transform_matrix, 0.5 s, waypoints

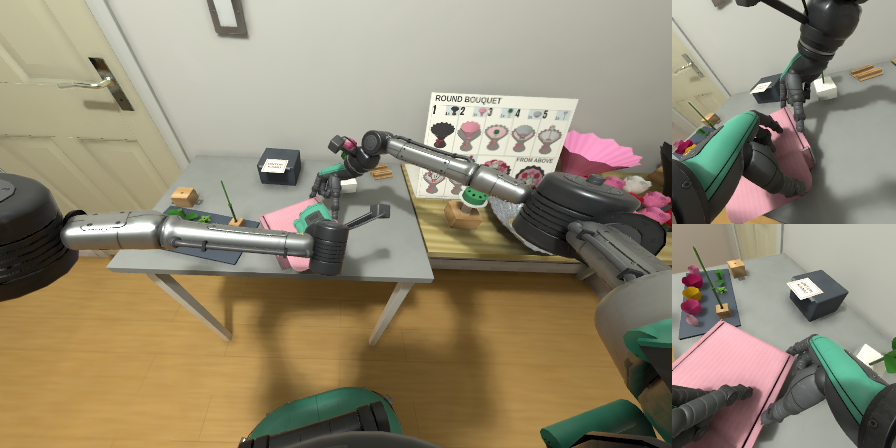R 584 -97 63, -36 34 -87, 88 43 -19, 67, tips 15 -10 124, 15 100 125, 7 43 74, -10 40 66, -21 39 60. L 485 -92 72, 28 -24 -93, -94 -28 -21, 58, tips 16 3 124, 15 -96 125, 7 -43 74, -10 -40 66, -21 -39 59. Base. Camera 146 -19 489, 64 -18 -75, -23 -97 3
right matrix: -0.307 0.883 -0.356 0.584 0.837 0.428 0.340 -0.097 0.453 -0.193 -0.870 0.063; gripper: 0.067; thumb: 0.015 -0.010 0.124; index: 0.015 0.100 0.125; middle: 0.007 0.043 0.074; ring: -0.010 0.040 0.066; little: -0.021 0.039 0.060
left matrix: 0.209 -0.937 0.279 0.485 -0.929 -0.280 -0.241 -0.092 0.304 -0.209 -0.930 0.072; gripper: 0.058; thumb: 0.016 0.003 0.124; index: 0.015 -0.096 0.125; middle: 0.007 -0.043 0.074; ring: -0.010 -0.040 0.066; little: -0.021 -0.039 0.059
base: 0.000 0.000 0.000

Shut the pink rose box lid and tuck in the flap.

right matrix: -0.316 0.886 -0.341 0.585 0.835 0.430 0.344 -0.097 0.451 -0.176 -0.875 0.055; gripper: 0.052; thumb: 0.007 0.003 0.126; index: 0.015 0.102 0.125
left matrix: 0.123 -0.826 0.551 0.500 -0.957 -0.246 -0.156 -0.087 0.264 -0.508 -0.820 0.065; thumb: 0.013 0.002 0.124
